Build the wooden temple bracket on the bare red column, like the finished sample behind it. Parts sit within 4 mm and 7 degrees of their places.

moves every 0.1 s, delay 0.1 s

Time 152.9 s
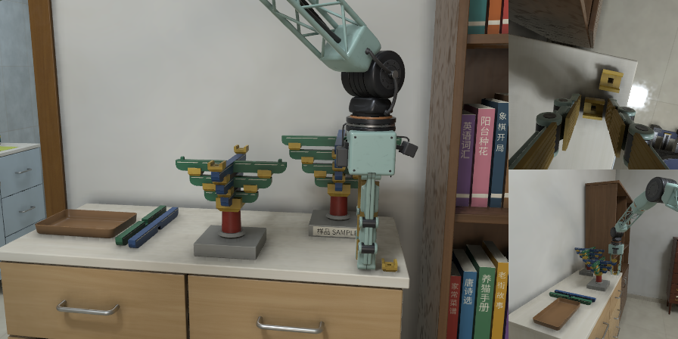C511 R551585487500600500488500401033e467440431

hold
hold
R500497500
R500490500
R499483500500497499500
R498479501500492499500
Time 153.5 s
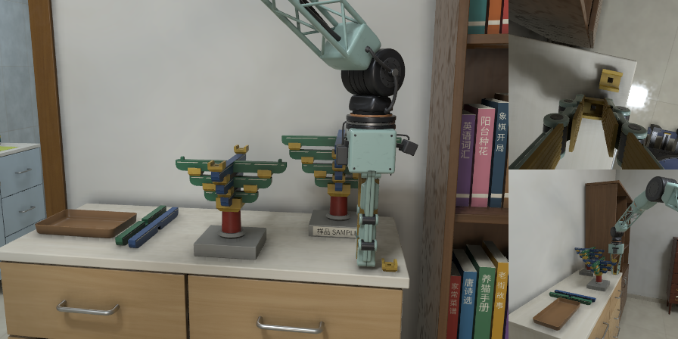C511 R551583487500600500488500401027e466439431

R495476502500487500500
R492473504499484501500
R489471506499482501500
R487471507499482501500
R486473507500482501500
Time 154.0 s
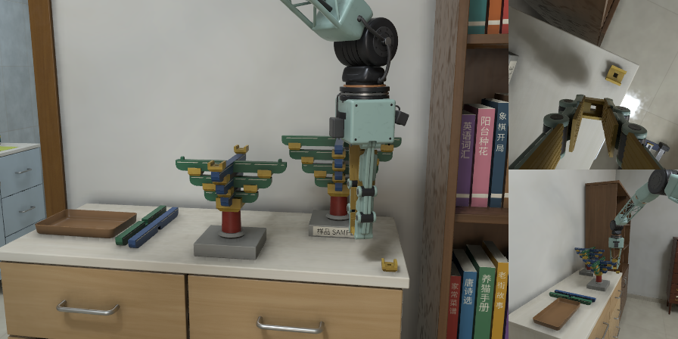C511 R548569489501600500513500401027e461430430

R485473507500482501500
R485474508500482501500
R484474510500482501500
R483475510499482501500
R482475510499482500500
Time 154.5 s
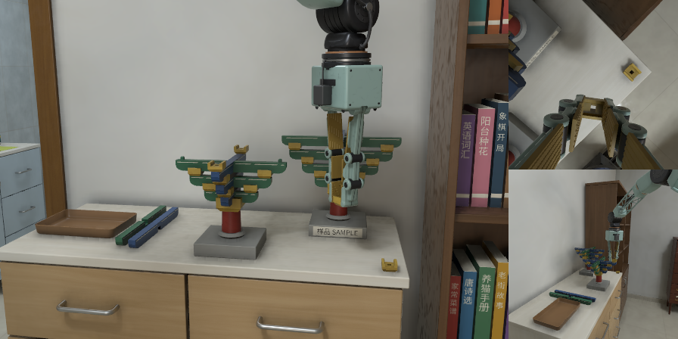C511 R539553494501600500549500413027e451419430

R481477510500482500500
R480477510500481501500
R481477511500482501500
R481478511499482501500
R479479511499482501500
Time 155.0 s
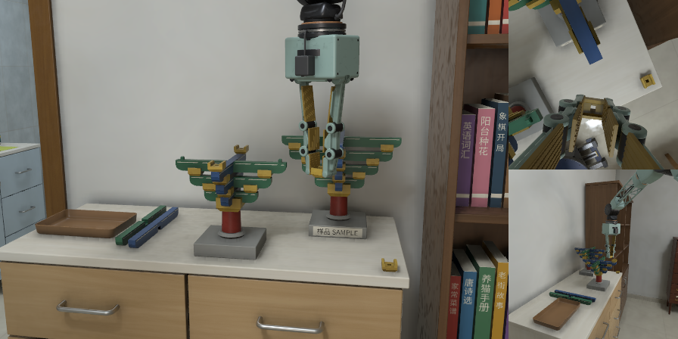C511 R529541499501600500574499433027e444411430

R478480512500482501500
R477481512500482501500
R476483513500482501500
R477489513500483501500
R480498511500485501500
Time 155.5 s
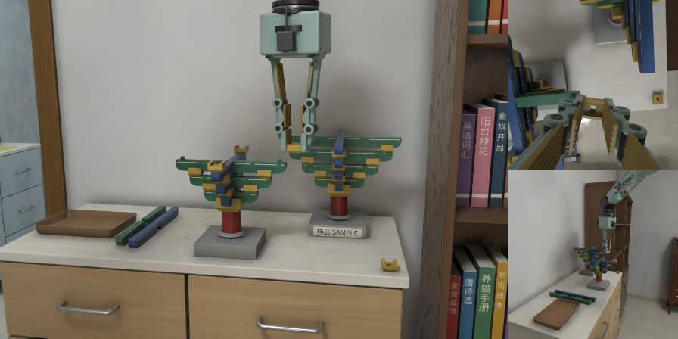C511 R516530506501600500594499465027e433403431

R487506508500489501500
R494509504500492501500
R498506500500495501500
R500503499
R500501500
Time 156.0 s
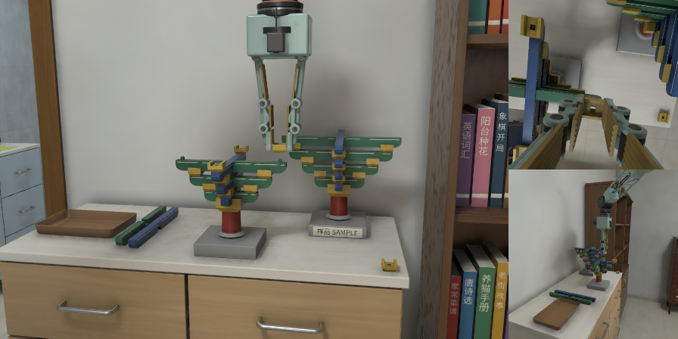C511 R511532508500600500598500481027e432404433

hold
hold
R500504500
R500508500
R501510500
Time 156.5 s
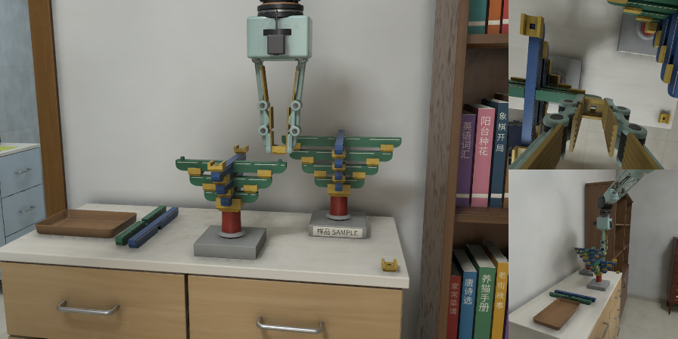C511 R511534508500600500598500481027e432404433

R501508500
R500505500
R500503500
R500502500
R500502500
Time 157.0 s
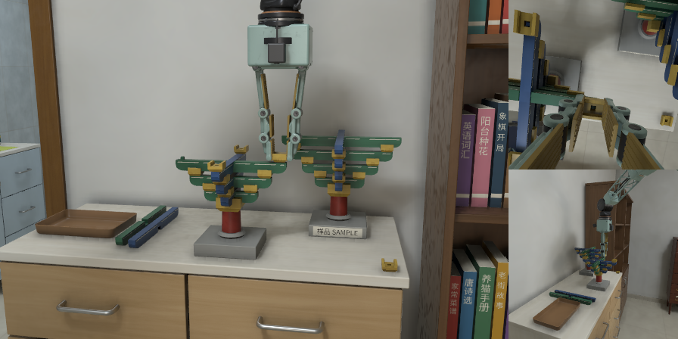C511 R511537509500600500598500481027e433405434

hold
hold
R500500500500500499511
hold
hold
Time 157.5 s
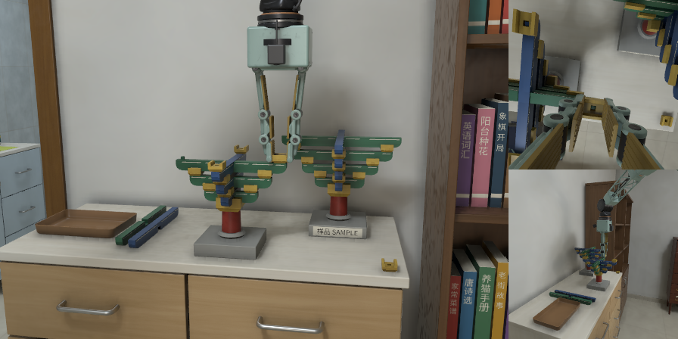C511 R511537509501600500598499481028e433405434

hold
R500499500
R500494500
R501486500
R505478497500500501500
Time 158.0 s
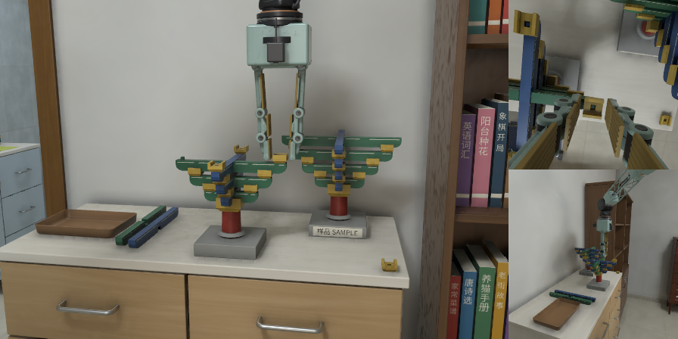C511 R511536509501600500598499481038e432405434

R511475493
R526485486
R537499480500500500506
R543513477
R542520477
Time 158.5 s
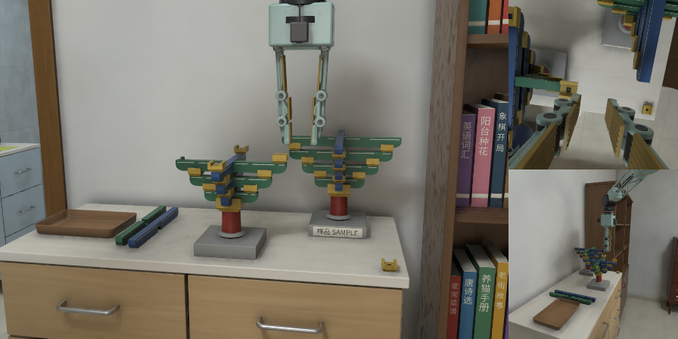C511 R524529502500600500598500482043e437405430

R539525478
R538529479
R536532480
R535534481
R533536482
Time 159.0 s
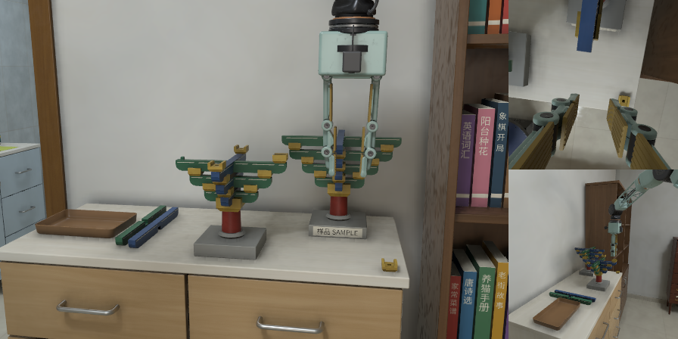C511 R544543491499600500598501481044e453418427

R530539483
R527542485
R524543488
R518541491
R511536494
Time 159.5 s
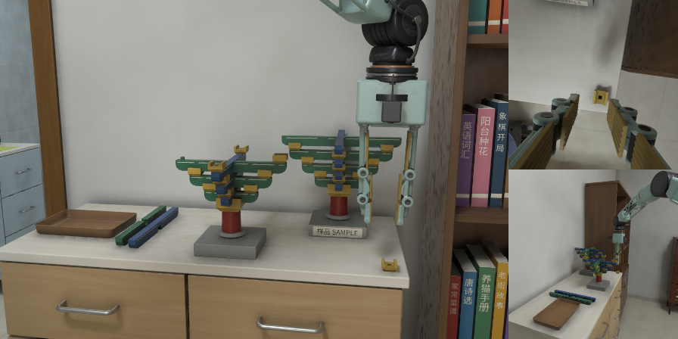C511 R560566482499600500598501481044e468437425

R505526497
R502517499
R500508500
hold
R500500500
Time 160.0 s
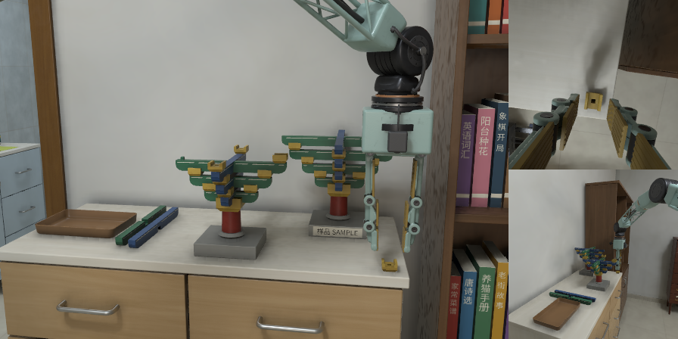C511 R562575481500600500598500481044e470440426

hold
R500502500
R500509500500499500500
R500517500
R500521500
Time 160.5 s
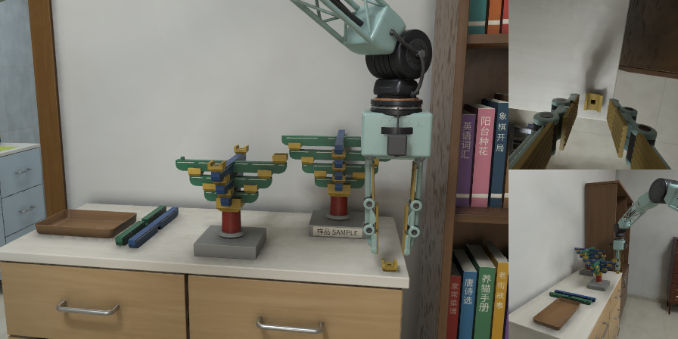C511 R561579481500600500598500482044e471442427

R500519500
R500512500
R500507500
hold
hold
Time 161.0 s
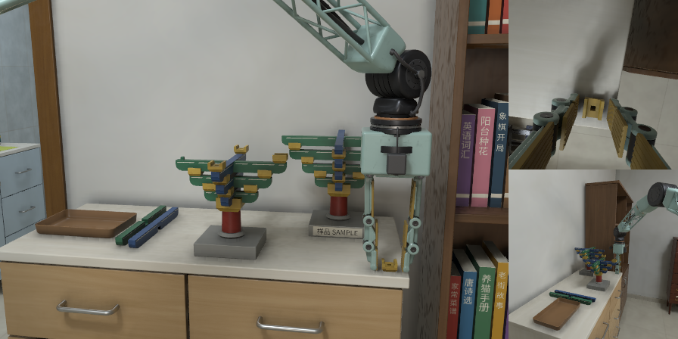C511 R561585481500600500598500482044e472445427

hold
R500500500500500500460
R500500500500500500460
R500500500500500500460
hold
R500500500500500500464
hold
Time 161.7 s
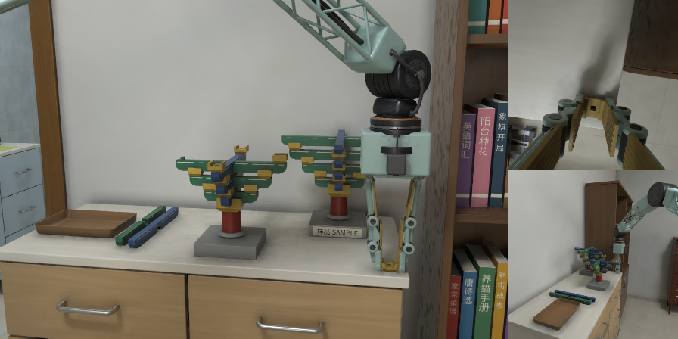C511 R562585481500600500598500482027e472445427

R500499500
R500493500
R500485500
R499473500500495500500
R496464501500490500500
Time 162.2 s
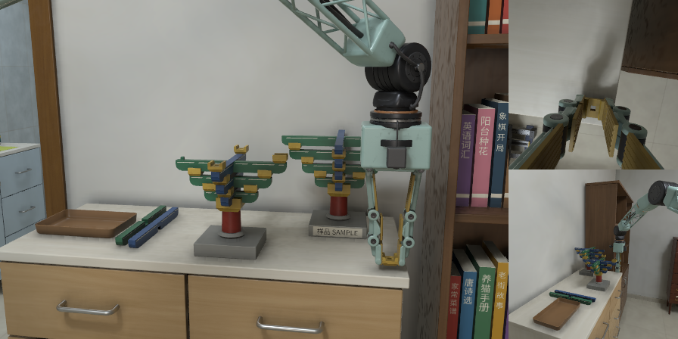C511 R561578481501600500599499485027e470441426

R491456503500486501500
R486451505499483501500
R480450508499482501500
R474452510499483501500
R468457512499483501500
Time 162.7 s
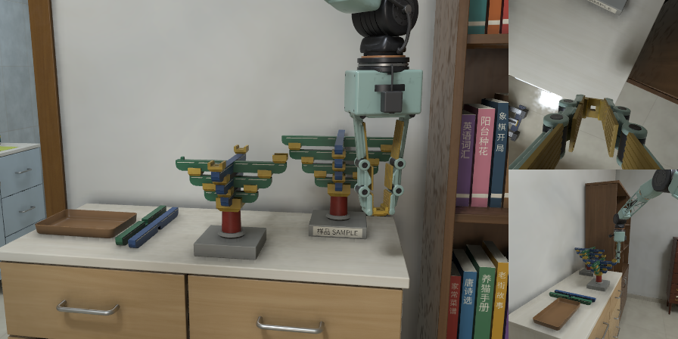C511 R553553484501600501599499516027e460424424

R464462514499482501500
R460466516499482501500
R457469517499482502500
R455473517500483502500
R453477517500483502500
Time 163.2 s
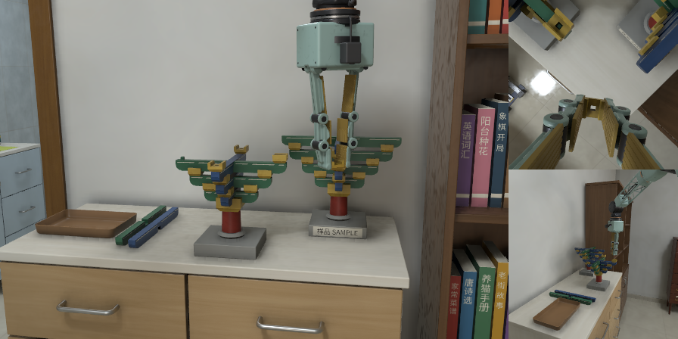C511 R533536492502600500589498545027e446410425

R451480518500482502500
R451483519499482502500
R450486519499483502500
R449489520499483502500
R448491520500482501500
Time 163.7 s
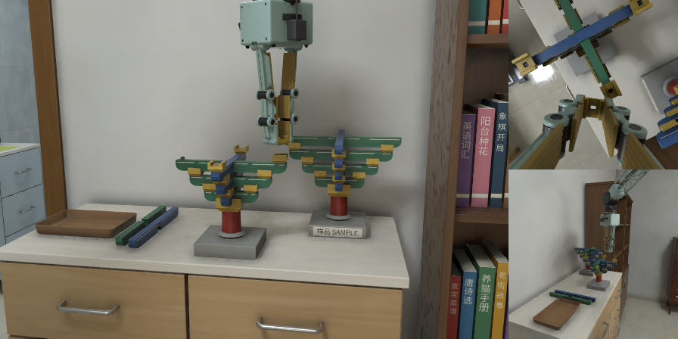C511 R507526501501600500570499571027e428397426

R449494520500482501500
R448497519500482502500
R448500520500483502500
R448504520500483502500
R450507519500483502500
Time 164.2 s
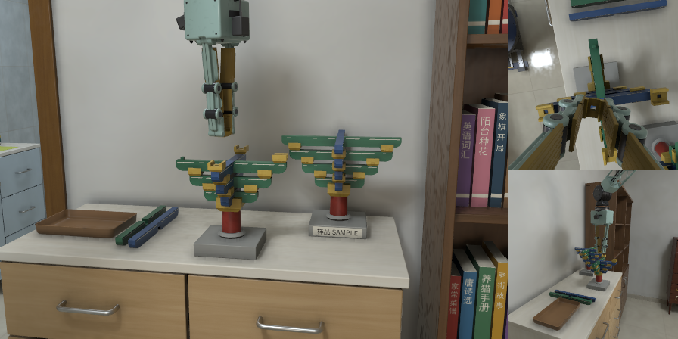C511 R478524511502600500543499590027e411388429

R458511516500484502500
R467515513500487501500
R479516508500491501500
R489514504500494501500
R497508501
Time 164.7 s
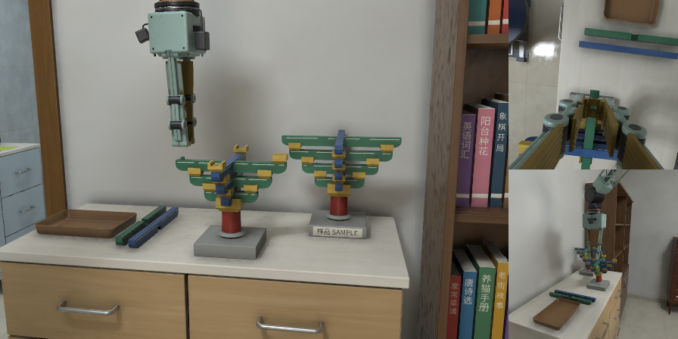C511 R460531518501600499519500598027e402387434

hold
R500500499501500501500
hold
hold
R500505501
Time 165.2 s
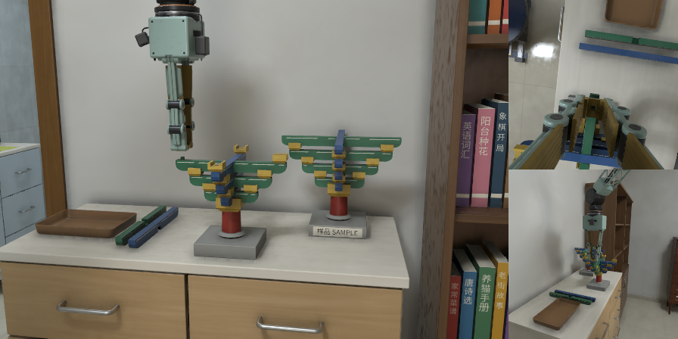C511 R460532518500600500518500598027e403387434

R500509501
R500510501
R500507500
R500505500
R500504500
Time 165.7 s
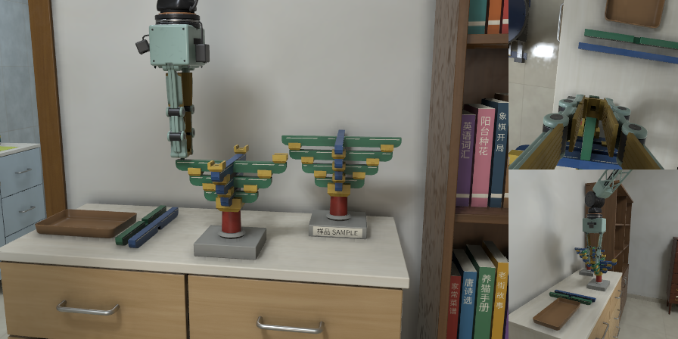C511 R460536518500600500518500598027e404389435

R500502500
R500502500
hold
hold
hold
R500500500500500500510
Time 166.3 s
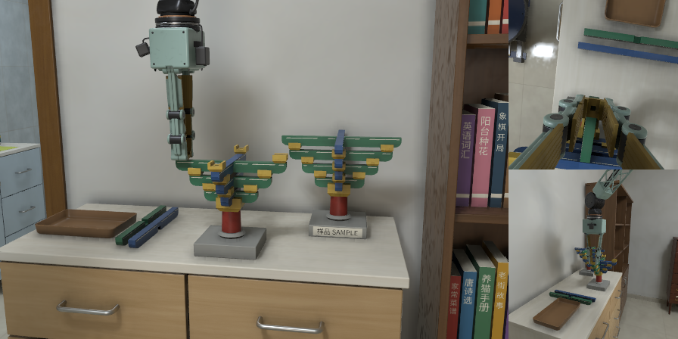C511 R460537518500600500518500598027e404389436

hold
hold
hold
hold
hold
R500496500
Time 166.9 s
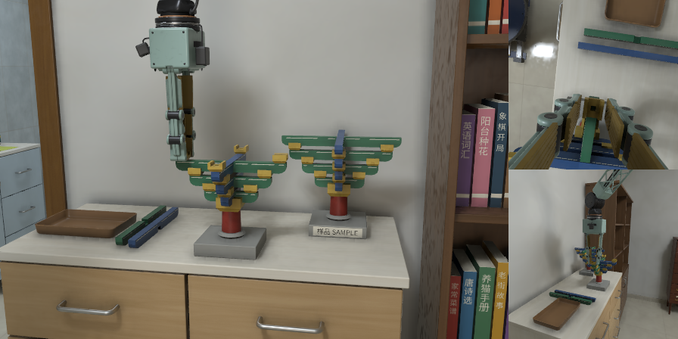C511 R460537518500600500518500598037e404389436

R500490500
R500484500500502500500
R499480501500506500500
R495482505500511500500
R487489509500515500500
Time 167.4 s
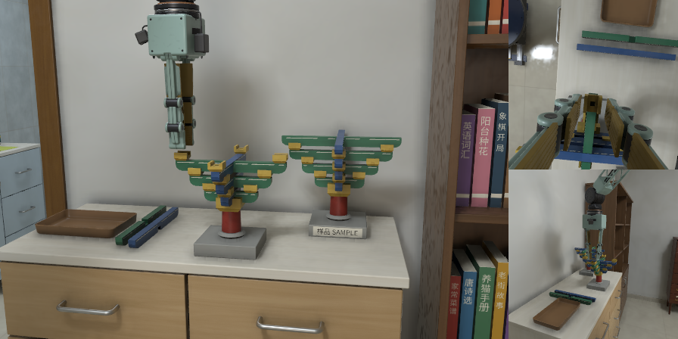C511 R459529519500600501527499596037e401386433

R483500513500517500484
R482509514500518500500
R483515513500518501500
R484518512500518501500
R484518511500518500500
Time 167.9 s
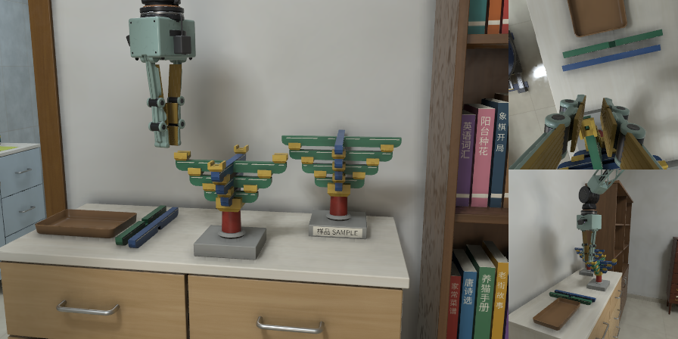C511 R450534526500600500558500582022e398389438

R484518511500517500500
R486520511501517500500
R487521511501517501500
R487520510501517501500
R487520509501518500500
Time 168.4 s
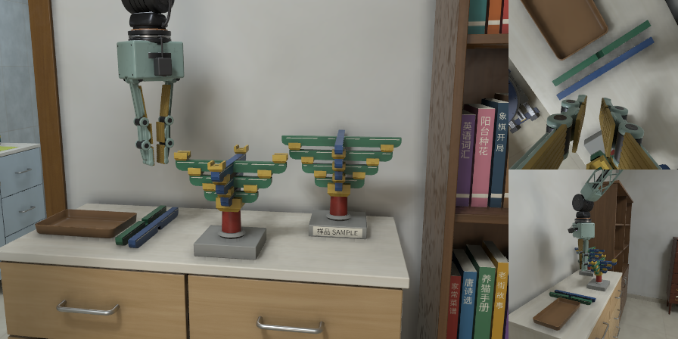C511 R442544531500600500579500561021e397392444

R487521509500518500500
R488522509500517500500
R489522509501517500500
R489522508501517500500
R489523508501518500500
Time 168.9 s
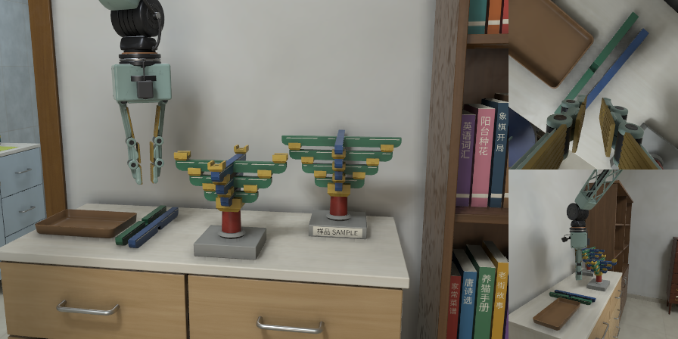C511 R436555536501600500595500531021e395397452

R489524508501518500500
R491523507501517500500
R492523506501517501500
R493522505500516501500
R495520503500514500500
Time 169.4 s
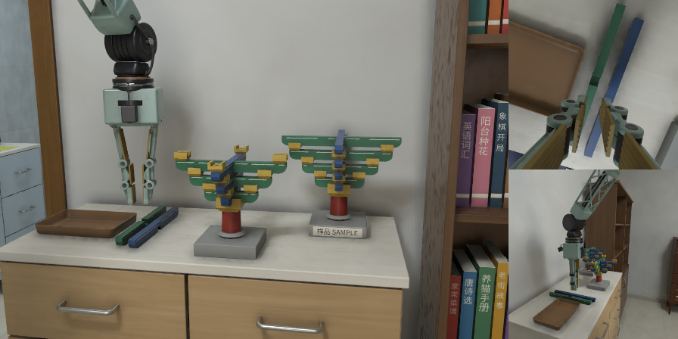C511 R430569540500600499600500494021e395405460

R497516503501511500500
R498511501501507500500
R499506500501504500500
hold
hold
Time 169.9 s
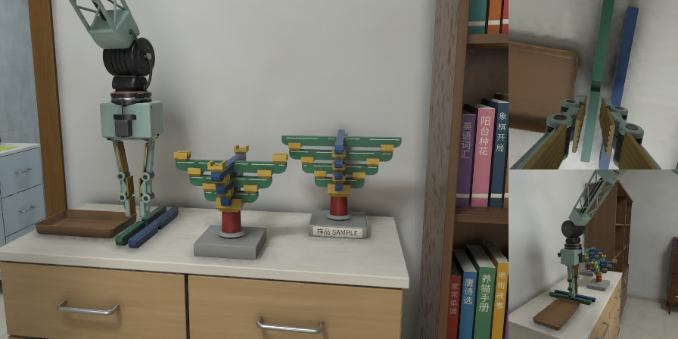C511 R429575541500600500598500482021e395408463

R500499500500500500500
R500500500
hold
R500504500
R501511500
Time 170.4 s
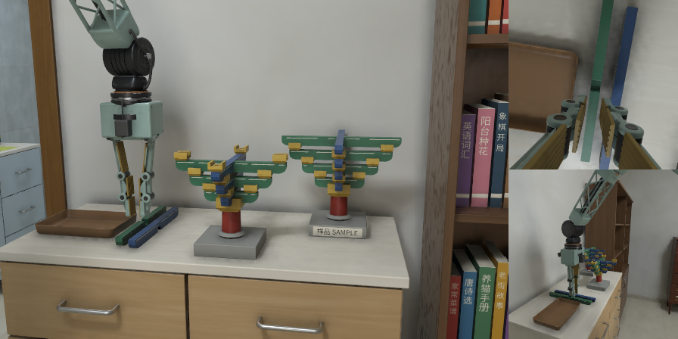C511 R429575540500600500598500482021e395408463

R501517500
R500518500
R499513500500500500500
R500508500
R500504500
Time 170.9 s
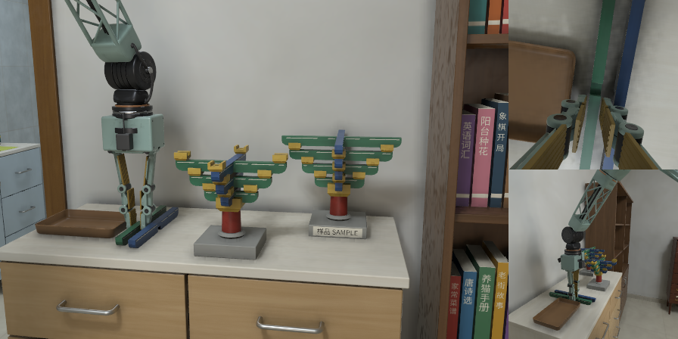C511 R429583540500600500598500482021e397412466

hold
hold
hold
R500501499500500500479
hold
hold
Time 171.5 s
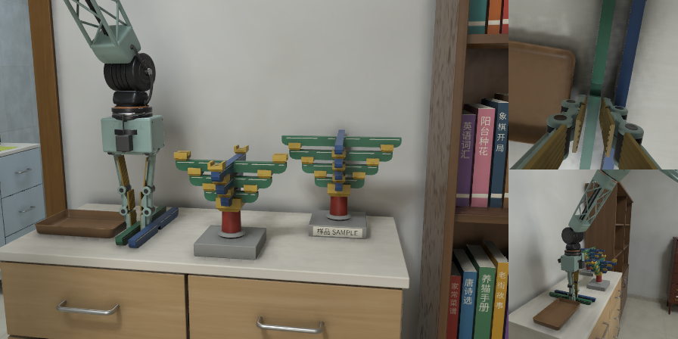C511 R429583540500600500598500482021e397412466

hold
hold
hold
R500496501
R500489501
R500481500500502500500
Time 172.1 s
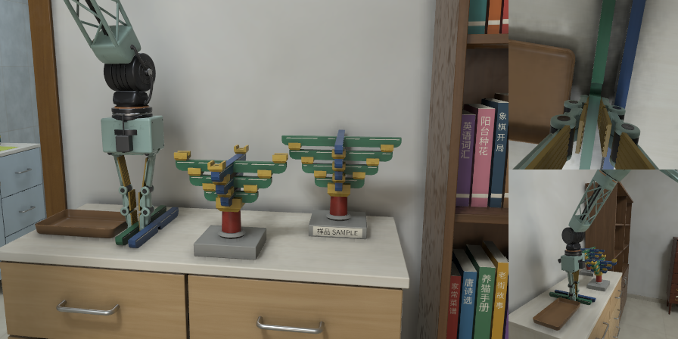C511 R429583540500600500598500482015e397412466

R500475499500506500500
R502470499500510500500
R504465498500515501500
R506463497500517501500
R508463496499517501500
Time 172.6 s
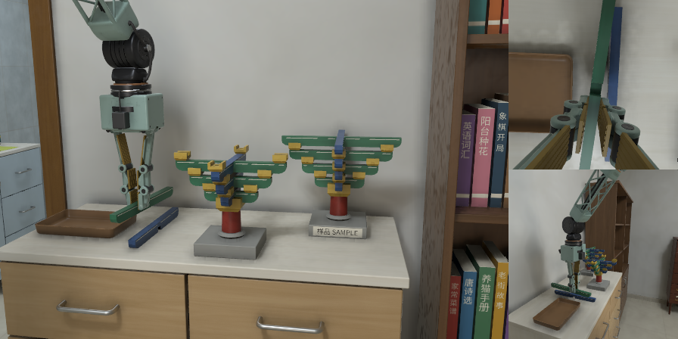C511 R430568540500600501594500467015e395404460

R510463495499518500500
R513465493499518500500
R515466491500518500500
R517467491500517500500
R518468491499517500500
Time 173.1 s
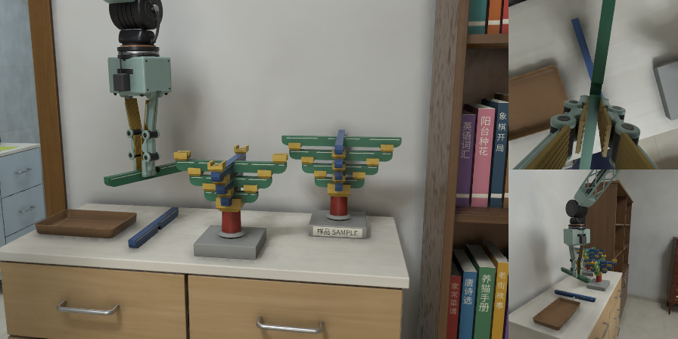C511 R436549537500600501578500437015e394395449

R520469490499518500500
R522472488499518500500
R523472488500517500500
R524474487499517500500
R525476486499518500500
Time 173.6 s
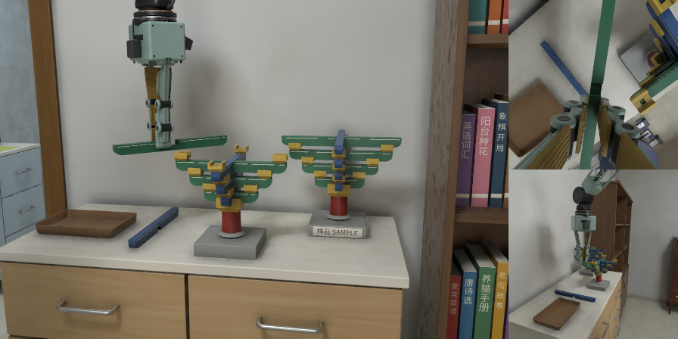C511 R447532531500600501553501415015e397389440

R528478486499518500500
R529480484500518500500
R531484484500518499500
R531487483499517499500
R532495483499517499500
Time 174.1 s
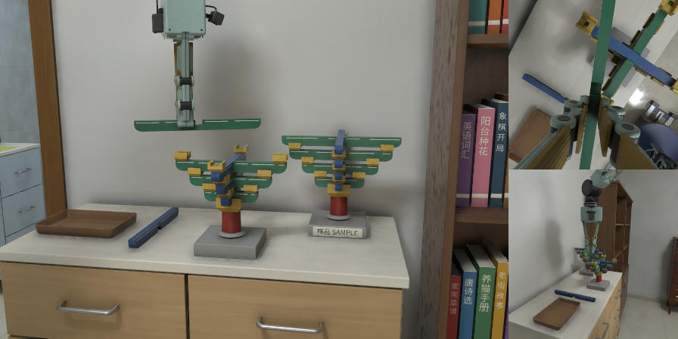C511 R464519522499600501517501401015e404387432

R532505483499518499500
R526514486500517499500
R517520491500514499500
R508520495500510499500
R503516499500507499500
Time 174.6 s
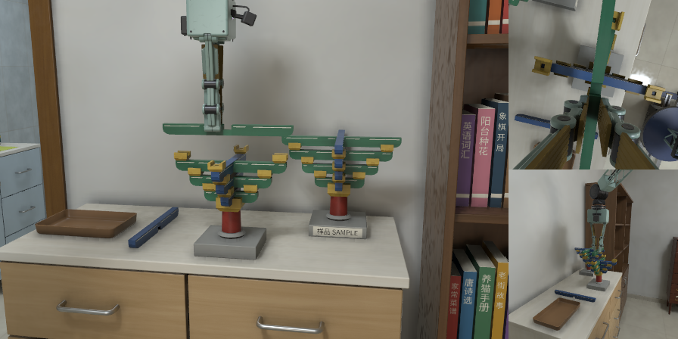C511 R477524515499600500489500401015e411390431

R501509500500505499500
R500503500
hold
hold
hold
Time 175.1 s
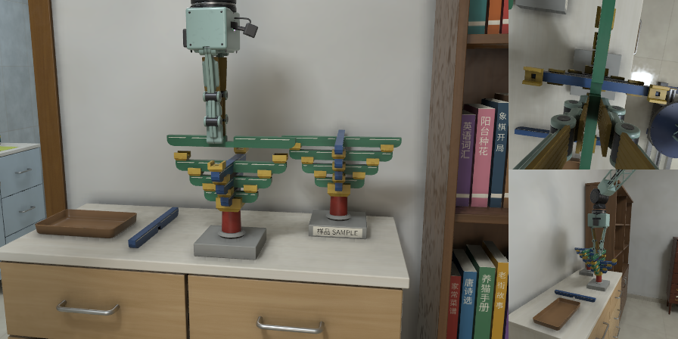C511 R478529515500600500481500402015e412391432

R499504500499499500500
R499508500
R500510500499500500500
R500507500
R500505500
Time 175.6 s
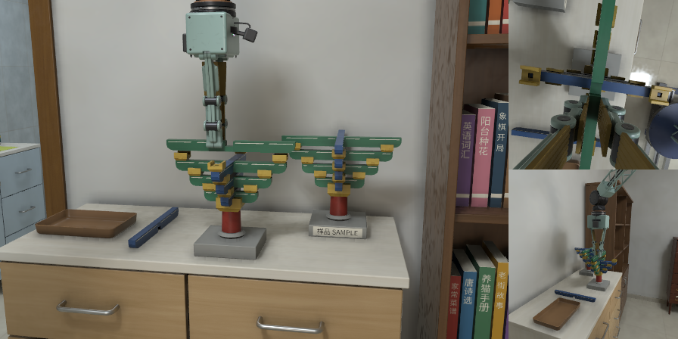C511 R478531515500600499482499402015e413392434

R500504500
R500503500
R500502500
hold
hold
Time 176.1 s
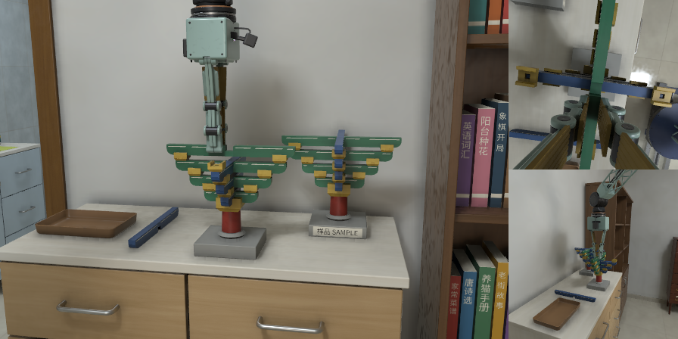C511 R478533515500600499482499402015e413393434

hold
R500500500500500500511
hold
hold
hold
R500496500
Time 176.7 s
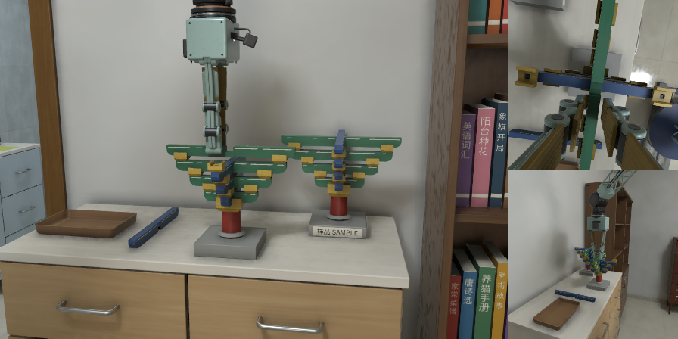C511 R478534515500600499482499402026e413393434

R500489500
R498481501500497500500
R494476502500492500500
R486474506500488500500
R478473510500484500500
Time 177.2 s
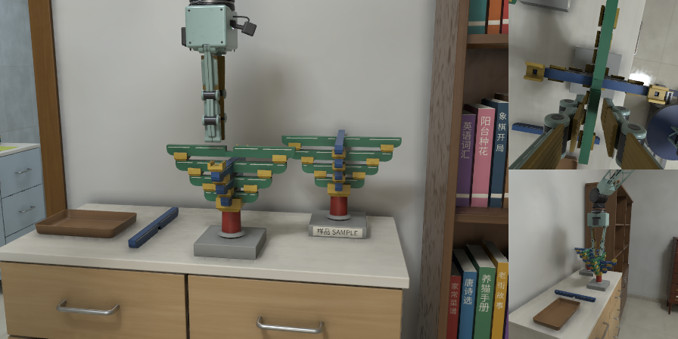C511 R476525515500600500490500401026e409389431

R471477513500481500505
R467483514500481500500
R464493516499481501500
R463502517499481501500
R465511515500481501500
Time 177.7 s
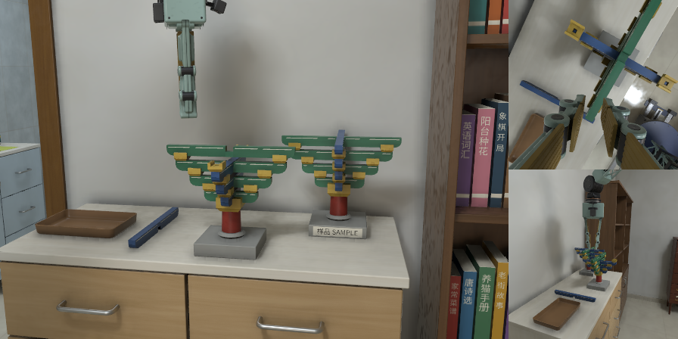C511 R461516522501600500521500402026e400385432

R468519513500481501500
R474527512500481501500
R478533511500481501500
R482535508501481501500
R485538506501481501500
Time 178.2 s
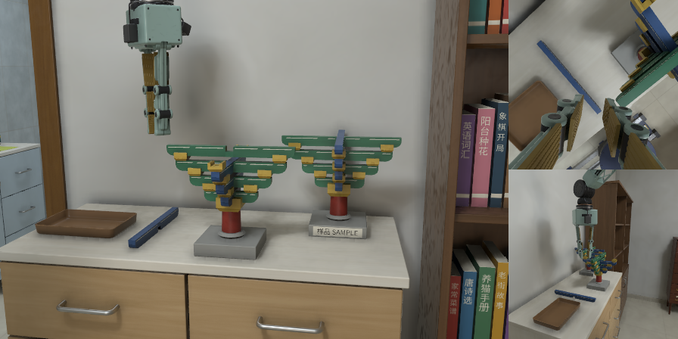C511 R445527529501600499555498417031e394387438

R489539505501481501500
R490539504501481501500
R492540504501481501500
R494540502501481500500
R496541502501481500500
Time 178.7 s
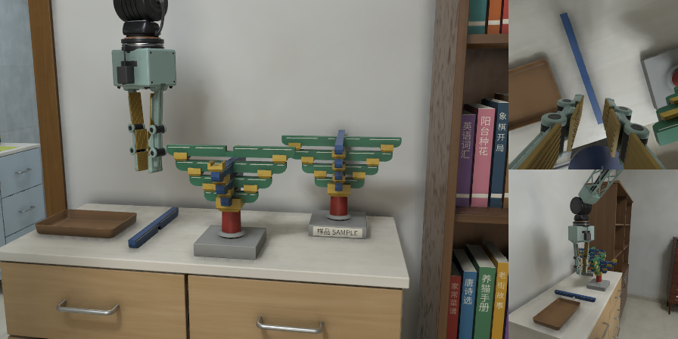C511 R438549532500600499582500442031e396394448

R497540501501481500500
R498538501501483500500
R499532501501485500500
R499525500501488500500
R499518500501492500500
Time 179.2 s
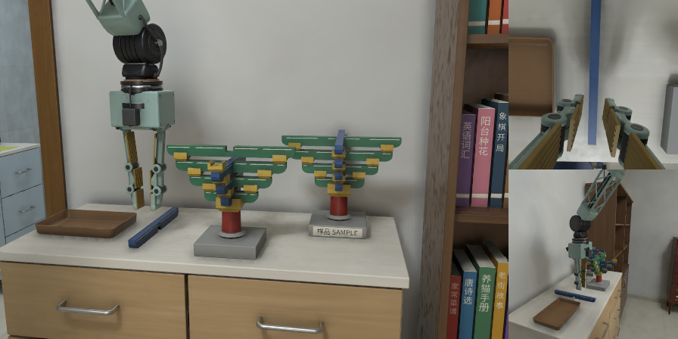C511 R437570532500600500596500473031e399403457

R500510500501496499500
hold
R500500500500500500500
hold
hold
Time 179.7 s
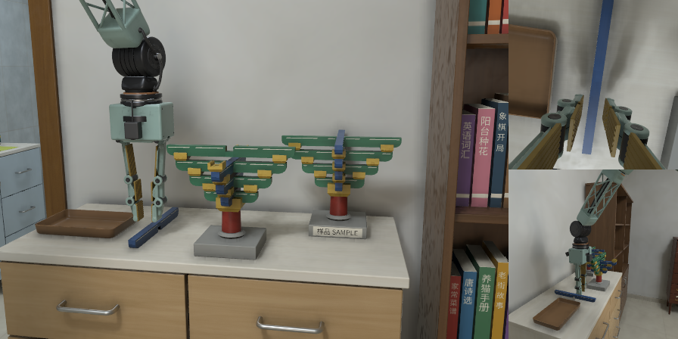C511 R437575532500600500598500481031e400406459

R500508499
R500516499
R501521500
R500519500
R500513500
